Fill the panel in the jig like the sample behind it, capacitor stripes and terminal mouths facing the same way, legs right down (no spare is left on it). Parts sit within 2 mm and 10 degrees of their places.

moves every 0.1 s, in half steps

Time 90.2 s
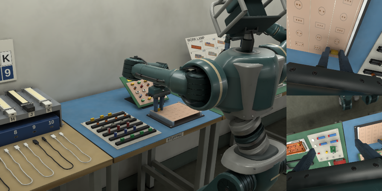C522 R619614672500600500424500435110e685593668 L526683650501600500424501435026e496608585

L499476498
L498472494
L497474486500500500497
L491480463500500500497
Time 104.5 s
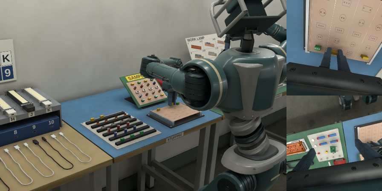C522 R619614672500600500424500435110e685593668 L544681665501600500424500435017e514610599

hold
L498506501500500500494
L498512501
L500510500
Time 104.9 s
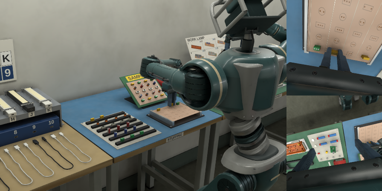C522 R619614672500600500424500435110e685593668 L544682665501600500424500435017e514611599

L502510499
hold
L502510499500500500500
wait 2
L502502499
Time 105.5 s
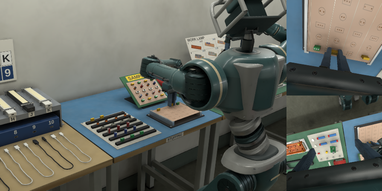C522 R619614672500600500424500435110e685593668 L544682665500600500424500435017e514611599

L500494500
L500492500
hold
hold
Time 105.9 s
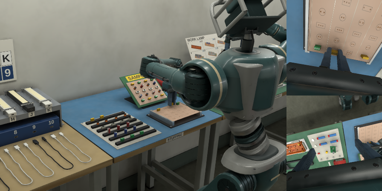C522 R619614672500600500424500435110e685593668 L544681665501600500424500435017e514610599

hold
L500506500
L500512500
L500512500
L500508500
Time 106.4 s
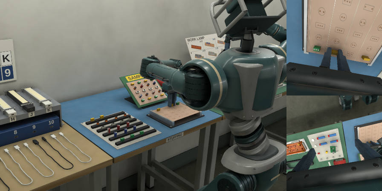C522 R619614672500600500424500435110e685593668 L544683665501600500424500435017e514611599

hold
hold
L500502500500500500510
L500502500500500500509
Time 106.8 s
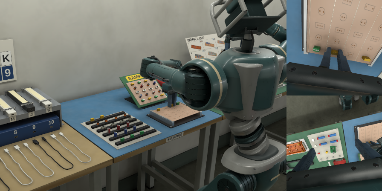C522 R619614672500600500424500435110e685593668 L544683665501600500424501435023e514611599

hold
hold
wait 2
L500488500
L499476498
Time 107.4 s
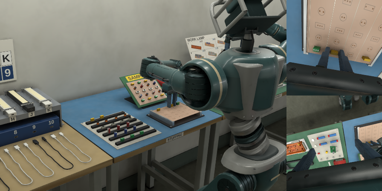C522 R619614672500600500424500435110e685593668 L544682665501600500424500435026e514611599

L496472495
L494474487500500500497
L482480466
L470488445
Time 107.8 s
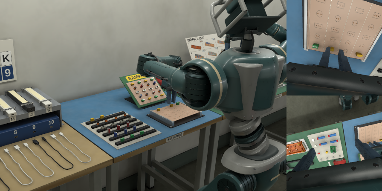C522 R619614672500600500424500435110e685593668 L542677661500600500424501435023e509607596

L461494429e434480449
L457498418e432478437
L456500414
L454500414
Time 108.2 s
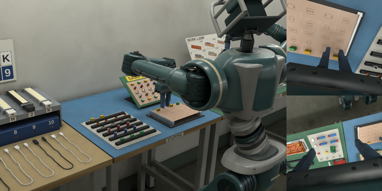C522 R619614672500600500424500435110e685593668 L533676644500600501424501435023e494603582

L454500414
L456502414
L456502414
L454500414
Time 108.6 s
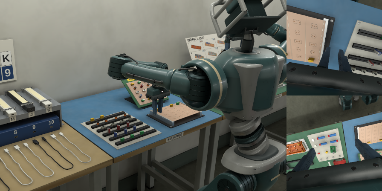C522 R619614672500600500424500435110e685593668 L523676625501600501424501435023e482602564

L454500414
L456502414498500501500
L456506414e481496409
L457508418e487496407
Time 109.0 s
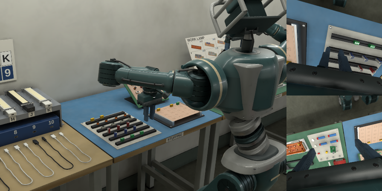C522 R619614672500600500424500435110e685593668 L513676605501600500424501435023e476601543

L463512428
L470518445
L481518464
L491516480
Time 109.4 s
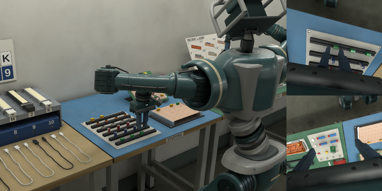C522 R619614672500600500424500435110e685593668 L507680593501600500424501435023e475603528

L496510493
hold
hold
hold
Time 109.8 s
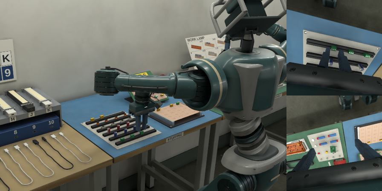C522 R619614672500600500424500435110e685593668 L506681592501600500424500435023e475603527

L503508501
L504518501
L504520499
L502518499500500500497
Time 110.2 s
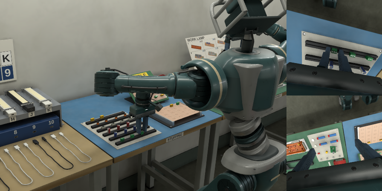C522 R619614672500600500424500435110e685593668 L507684592501600500424500435023e475604528

L500512500
L500506500500500500497
hold
L500502500500500500497
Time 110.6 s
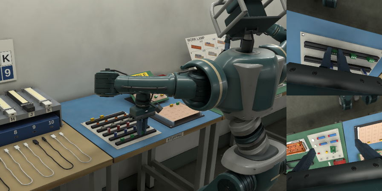C522 R619614672500600500424500435110e685593668 L507686592501600500424500435015e475605529

hold
L500500500500500500497
hold
L500490500
L501478502
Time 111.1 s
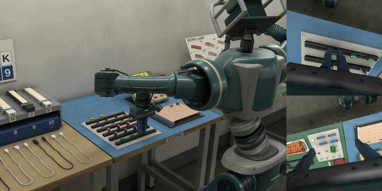C522 R619614672500600500424500435110e685593668 L507684592501600500424500435014e475605528

L502462506
L506452513
L516460535
L525476559e503482571
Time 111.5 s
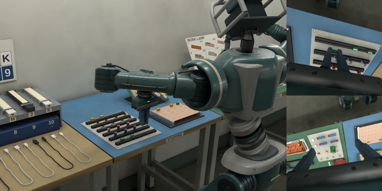C522 R619614672500600500424500435110e685593668 L509675597501600500424500435014e475602531

L533488577e505486589
L539494588e513496599
L542500591e523498604
L542502591
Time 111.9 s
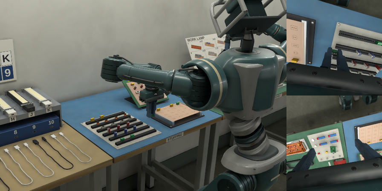C522 R619614672500600500424500435110e685593668 L518675617501600499424500435014e479600553

L541498594
L540500592
L540500592
L540500592
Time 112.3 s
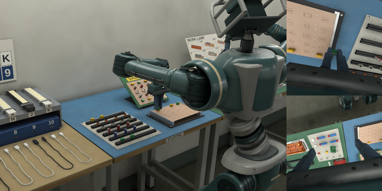C522 R619614672500600500424500435110e685593668 L527674638501600499424500435014e488602574

L542504591
L539508588
L531514572
L521522550
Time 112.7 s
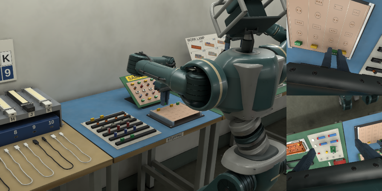C522 R619614672500600500424500435110e685593668 L534677655501600499424500435014e501605589

L510524528
L502522512
L499514503
L500506500
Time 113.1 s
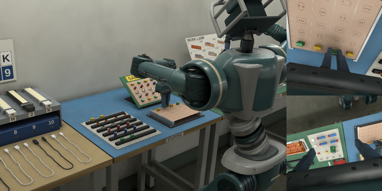C522 R619614672500600500424500435110e685593668 L535681658500600500424500435014e504608592

hold
hold
L500508500500500500495
L500514500
L500512500
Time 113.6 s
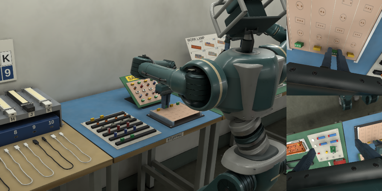C522 R619614672500600500424500435110e685593668 L535682658500600500424500435014e504609592

L500506500
hold
hold
L500502500500500500510
L500502500500500500509
